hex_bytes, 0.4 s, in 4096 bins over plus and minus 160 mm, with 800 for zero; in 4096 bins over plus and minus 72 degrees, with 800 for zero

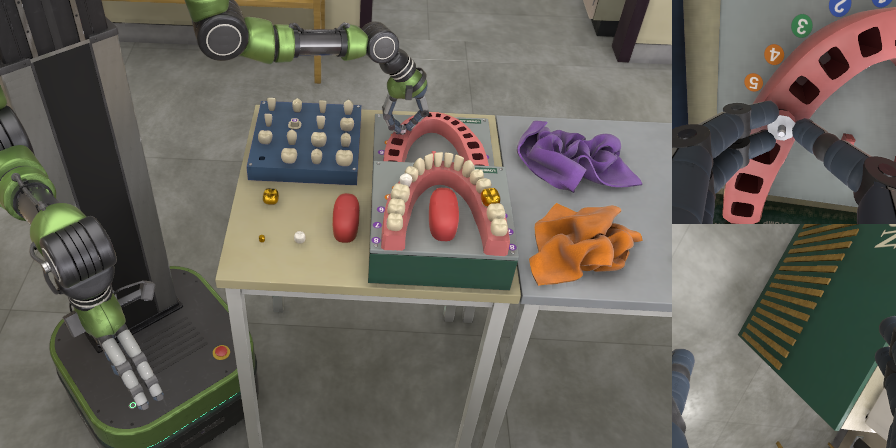R -290 940 610, 33 85 -41, 53 -53 -67, 126, tips 0 -75 146, 12 74 147, -12 74 147. L 168 1088 1410, 0 100 0, 100 0 4, 10, tips 0 15 144, 12 -12 146, -12 -13 146. Base. Camera 1153, 1 71 70, 100 -1 0

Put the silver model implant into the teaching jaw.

8008008008008008000008008008008008008008008008007EC8008067FD80FCABFFE800800800800800800800800800800800800
